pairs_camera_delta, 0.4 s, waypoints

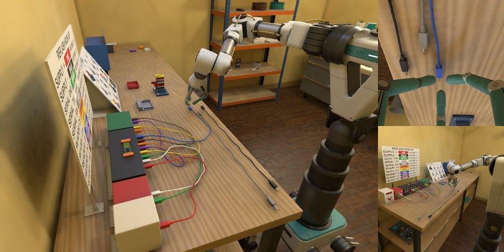R 10 -125 1180, -20 50 84, -97 -24 -8, 19, tips 0 -16 200, 14 8 200, -14 8 200. Base. Camera 567, 0 -85 -53

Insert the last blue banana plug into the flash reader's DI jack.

position x=-1 y=+26 z=+28 rotation rx=+0.2 ry=-0.6 rz=-0.2 grip=+1 thumb thumb_x=+0 thumb_y=-1 thumb_z=+0 index index_x=+0 index_y=+0 index_z=+0 middle middle_x=+0 middle_y=+0 middle_z=+0 | base forward=+0 left=+0 turn_left=+0.0
